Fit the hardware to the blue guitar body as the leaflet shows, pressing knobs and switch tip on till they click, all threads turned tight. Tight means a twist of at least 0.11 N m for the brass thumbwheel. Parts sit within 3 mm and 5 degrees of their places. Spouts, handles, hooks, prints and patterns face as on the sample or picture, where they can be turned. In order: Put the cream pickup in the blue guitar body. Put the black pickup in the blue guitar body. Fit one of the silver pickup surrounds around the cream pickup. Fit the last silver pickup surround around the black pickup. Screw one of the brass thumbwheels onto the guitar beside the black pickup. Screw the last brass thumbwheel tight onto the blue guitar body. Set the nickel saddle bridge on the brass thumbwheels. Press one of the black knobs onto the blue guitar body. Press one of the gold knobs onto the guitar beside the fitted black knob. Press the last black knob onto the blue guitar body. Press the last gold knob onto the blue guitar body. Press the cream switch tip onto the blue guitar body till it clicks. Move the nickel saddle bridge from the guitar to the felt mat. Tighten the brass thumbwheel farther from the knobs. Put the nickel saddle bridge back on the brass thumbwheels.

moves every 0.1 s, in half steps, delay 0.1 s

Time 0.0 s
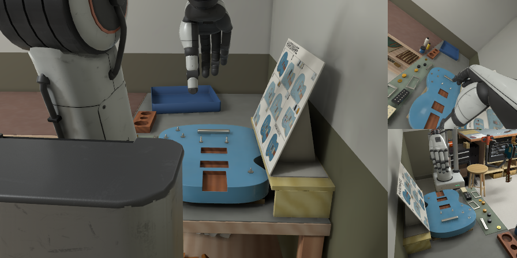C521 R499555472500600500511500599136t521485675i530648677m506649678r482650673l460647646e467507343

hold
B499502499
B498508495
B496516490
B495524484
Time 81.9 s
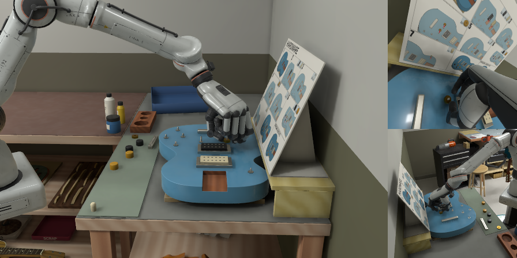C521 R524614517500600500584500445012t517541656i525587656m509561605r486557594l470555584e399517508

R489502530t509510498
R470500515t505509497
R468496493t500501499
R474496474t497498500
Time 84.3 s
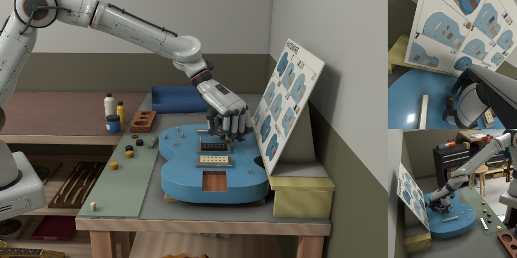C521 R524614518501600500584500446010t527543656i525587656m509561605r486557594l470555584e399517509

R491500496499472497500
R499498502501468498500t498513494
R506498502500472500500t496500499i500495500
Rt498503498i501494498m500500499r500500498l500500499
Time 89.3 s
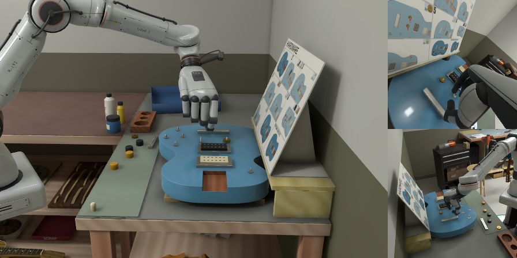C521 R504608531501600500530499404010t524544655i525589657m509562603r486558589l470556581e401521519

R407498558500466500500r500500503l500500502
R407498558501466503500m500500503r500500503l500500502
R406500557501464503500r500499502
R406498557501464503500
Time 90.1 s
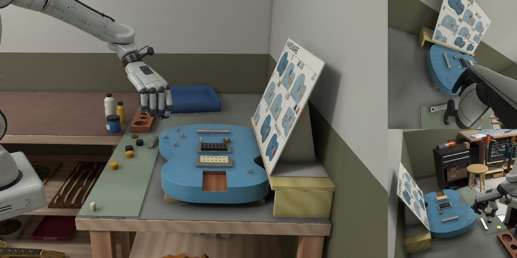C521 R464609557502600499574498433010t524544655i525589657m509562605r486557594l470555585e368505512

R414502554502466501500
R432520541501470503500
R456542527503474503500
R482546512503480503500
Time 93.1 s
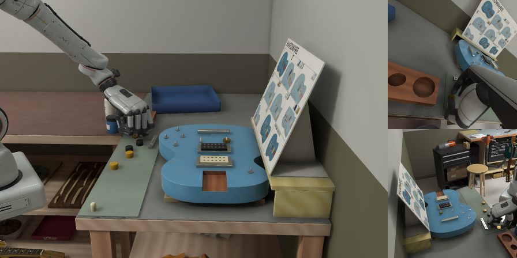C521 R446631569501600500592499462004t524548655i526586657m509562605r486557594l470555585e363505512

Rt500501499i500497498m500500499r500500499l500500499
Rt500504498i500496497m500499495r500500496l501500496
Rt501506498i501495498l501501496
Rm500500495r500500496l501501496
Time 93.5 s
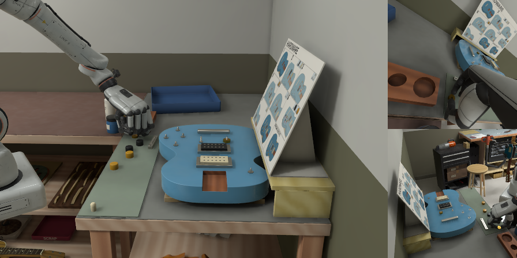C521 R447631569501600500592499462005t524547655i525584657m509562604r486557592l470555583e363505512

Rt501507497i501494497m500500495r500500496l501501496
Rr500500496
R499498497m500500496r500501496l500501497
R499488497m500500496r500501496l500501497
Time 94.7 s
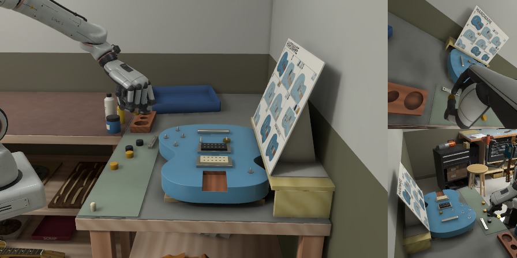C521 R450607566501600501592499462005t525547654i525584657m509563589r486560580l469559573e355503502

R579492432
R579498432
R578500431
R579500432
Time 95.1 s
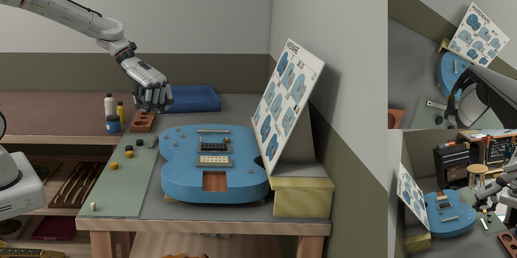C521 R467604552500600501592500462005t525547654i525584657m509564589r486560580l469560572e358503502

R579500434
R579498434
R579500432
R580500430
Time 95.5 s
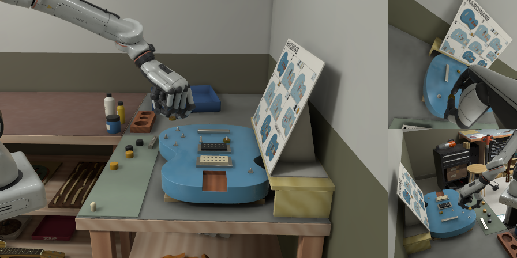C521 R484604538500600501592501462005t525547654i525584657m509564589r486560580l469560572e364504503

R576500435
R564500443
R550504454
R529512473
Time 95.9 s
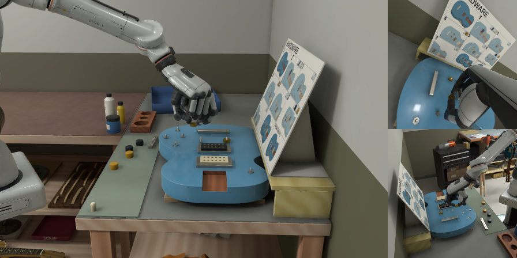C521 R500604524500600501592501462005t525547654i525584657m509564589r486560580l469560572e374506504

R511520490
R501518498
R500512500
R497506501
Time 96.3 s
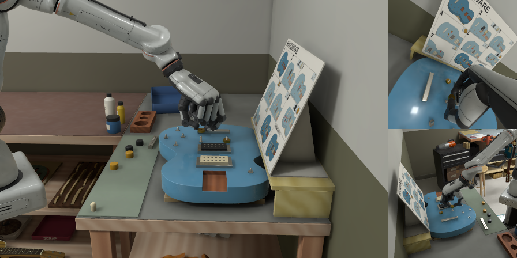C521 R504607521500600500592500462006t525547654i525584657m509564589r486560580l469560572e378507504

R497504501
R498500499
hold
hold
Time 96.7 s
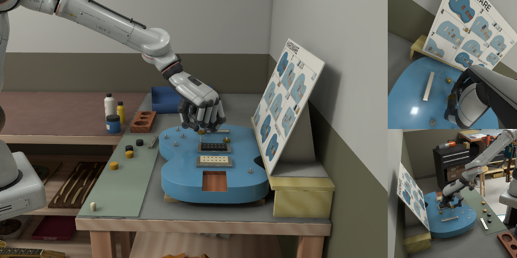C521 R504609521501600500592499461006t525547654i525584657m509564589r486560580l469560572e378507504

hold
hold
R497498501
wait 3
R498500499
R496504498
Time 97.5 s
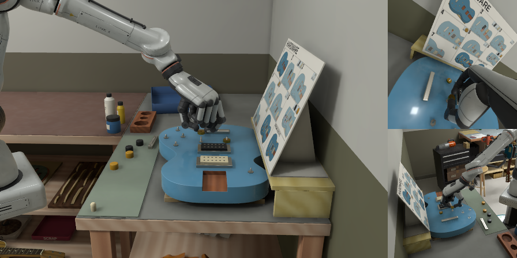C521 R504609521501600500592499461006t525547654i525584657m509564589r486560580l469560572e378507504

R497506497
R497506497
R499504497
R499504497
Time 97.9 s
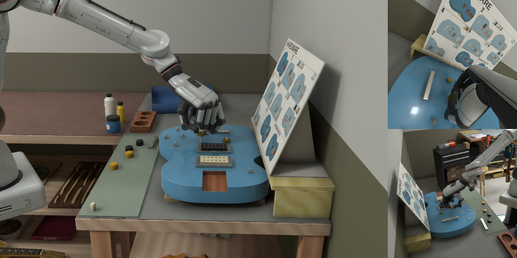C521 R504610521501600500592499462006t525547654i525584657m509564589r486560580l469560572e378507504

R499506497
R499506497
R498506499
R498506499
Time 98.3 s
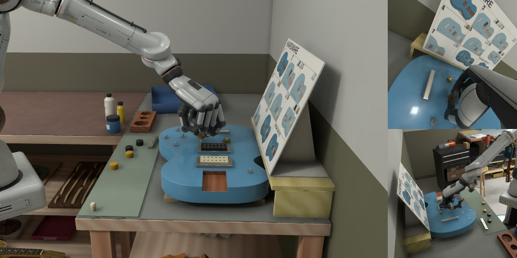C521 R504612520501600500592499461006t525547654i525584657m509564589r486560580l469560572e379507504

R497506501
R498506499
R498506499
R498508499
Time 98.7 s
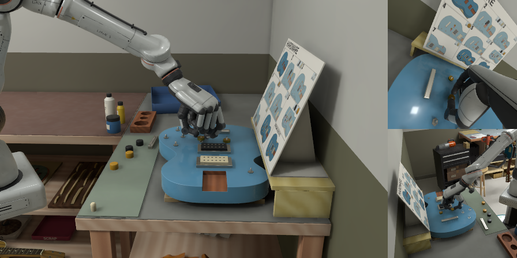C521 R504613521501600500592499461006t525547654i525584657m509564589r486560580l469560572e380508504

R498506499
R498498499
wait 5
Rt499505498r500501499
Rt500502499i501497499
Rt500499500i500501500r500499500
R498498504r500499500
R498498510t500499500
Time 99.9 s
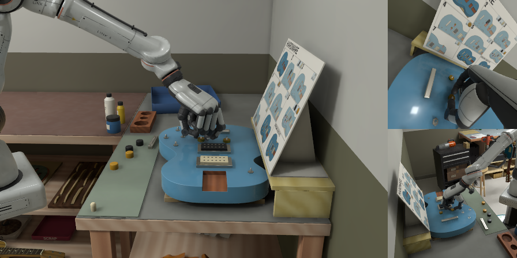C521 R504614520501600500592499461006t525547654i526585657m509564589r486561580l469560572e380508505

R491498507
R482498497
R477500483
R473502471
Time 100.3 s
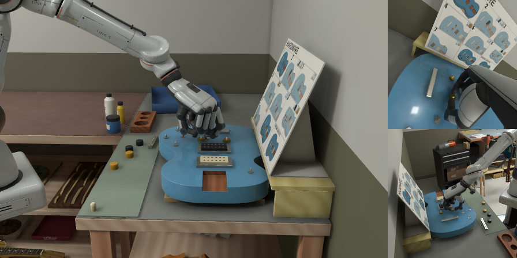C521 R503614521501600500592499462009t525546654i525589658m509564589r486560580l469560572e379507505

R494504469t500501500i501495498
R524502474i501494498
R535500493i500499499m500499503r500499502l500499502
R522498520m500499508r500496504l501498505
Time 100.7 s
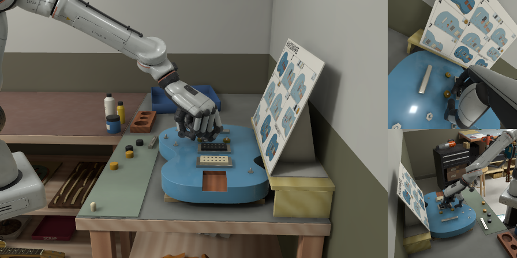C521 R503614516501600500592499462006t525547654i525585656m509564589r486560580l469560572e378507503

R515498535i499502500m500499508r500498508l500499504
R519498541t507504499m500499506r500501505l500500504
R505500535t507507498r500501504l500500502
R477502523t506510497
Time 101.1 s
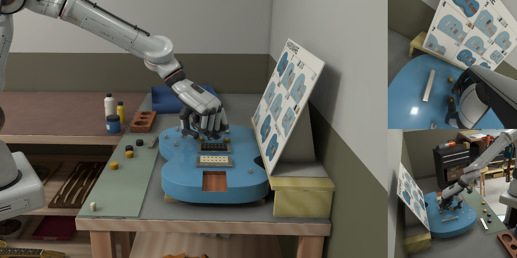C521 R506614521501600500592500462013t521540656i525587656m509562598r486557587l469558577e382509505

R464500502t502505499m500500502r500499502l501499501
R474496480t499500500m500500503r500500503l500500502
R478498465t498498501m500500503l500500502
R474500460i501495498m500500503r500500503l500500502
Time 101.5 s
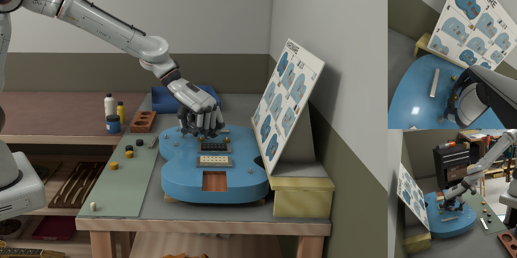C521 R503614523502600500592498462006t526549654i524591658m509562600r486557589l469557579e379507505

R495500467i501494498
R526502474i501493498l501499501
R535500493i500498500m499500501l501499501
R522500520i500501501m499500502r499500501l501499502
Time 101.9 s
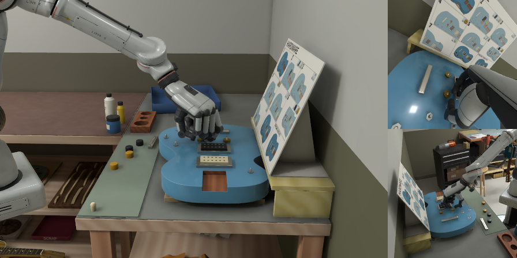C521 R503614516501600500592499462005t525547655i525586656m509561603r486557592l469557581e378507503

R515498535
R519498541t506504499r500500501
R505500535t507507498l500499501
R478502525t507510497
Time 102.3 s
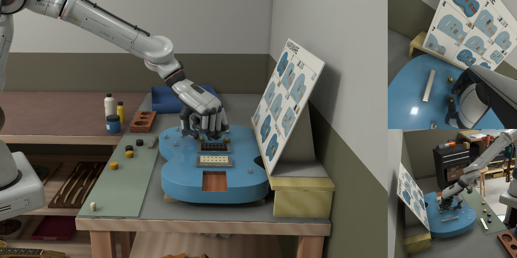C521 R506614521501600500592500462013t520540656i525587657m509561605r486557593l470556583e382509505

R464500502t503506498
R472496479t499500500
R478498465t498498501
R474500460i500495498
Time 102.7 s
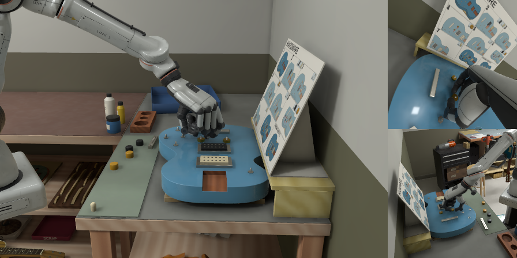C521 R503614523502600500592498462006t527549654i525591658m508561605r486557594l469555584e379507505

R495502467i500494498
R526502474i500494497
R535500493i500498499
R522498520m500501501l501500501
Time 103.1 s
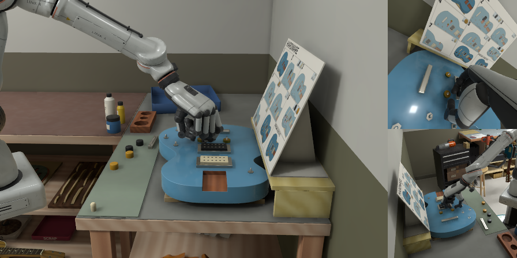C521 R503614516501600500592499462006t525547655i525586656m508561605r486557594l469555584e379507503

R515498535i500500501
R519500541t506504499
R503502534t507508498
R477502523t506510497
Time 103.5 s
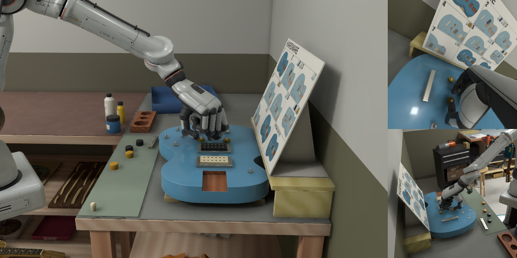C521 R506614521501600500592500462013t521540656i525587657m509562605r486557594l470555585e383509505

R466498503
R473496482t499500500i500500499
R477498466t498498501
R473500458i500495498
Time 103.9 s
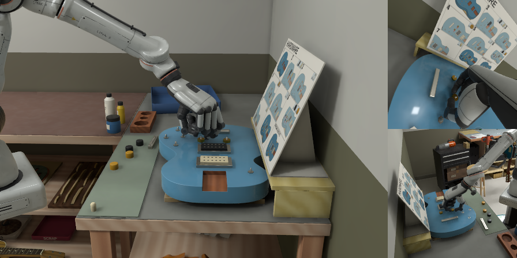C521 R503614523502600500592498462006t526549654i525591659m509562605r486557594l470555585e379507505

R495500467i500494498
R526502474i500494498
R537500494i500498499
R523500518i500499500
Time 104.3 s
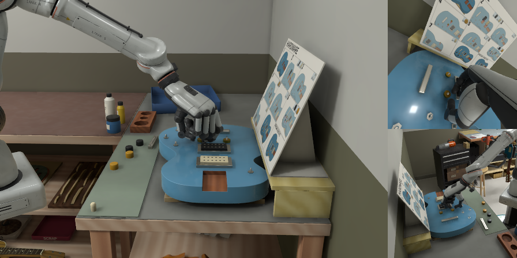C521 R503614516501600500592499462006t525547655i525587656m509562605r486557594l470555585e379507503

R515498537i500500501
R519498541t507504499
R505500535t508507498
R477502523t507510497i500500499
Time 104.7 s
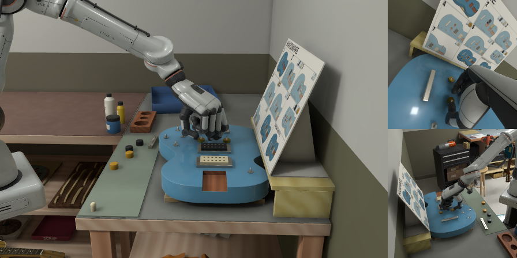C521 R506614521501600500592500462014t520539657i525587657m509562605r486557594l470555585e383509505

R463500504
R473496482t499500500
R480498465t498498501
R474500458i500495498
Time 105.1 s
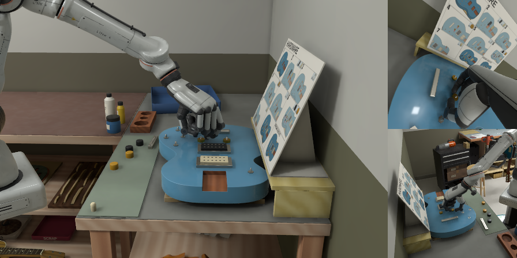C521 R503614523502600500592498462006t527549654i525591658m509562606r486557594l470555585e379507505

R493500465i500494498
R524502474i500493498
R537500494i500497500
R522498520i500500501
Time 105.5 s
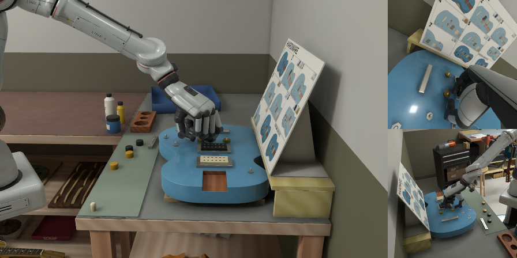C521 R503615516501600500592499462006t525547655i525586656m509562605r486557594l470555585e379507503

R515496537i500501500
R519498541t506504499
R505500533t506507498
R477500523t506510497
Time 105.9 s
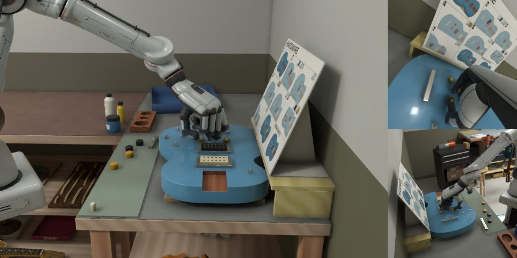C521 R506614521501600500592500462014t521539657i525587657m509562605r486557594l470555585e383509505

R463500504
R473498482t499500500
R478498465
R473500458
